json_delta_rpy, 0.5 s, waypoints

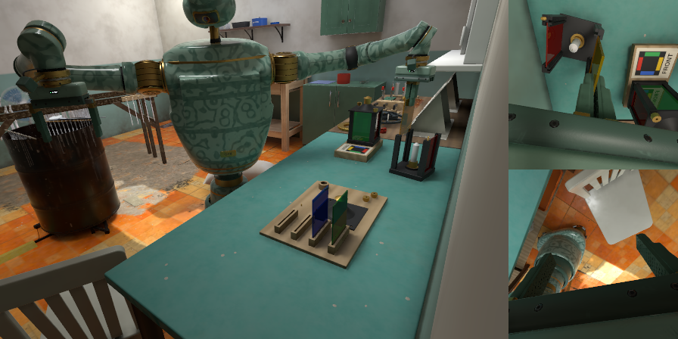R 403 -395 293, 0 0 -100, 0 -100 0, 110. L 266 641 254, 0 0 -100, -86 -51 0, 2. Base. Camera 1161 -57 477, -90 14 -41, 17 98 -6

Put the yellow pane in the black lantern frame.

{"right": {"position": {"x": 0.1, "y": -0.2, "z": -0.1}}, "left": {"position": {"x": -0.6, "y": -0.3, "z": -72.9}, "grip": 0.00}, "base": {"forward": 0.1, "left": -0.2, "turn_left": 0.0}}
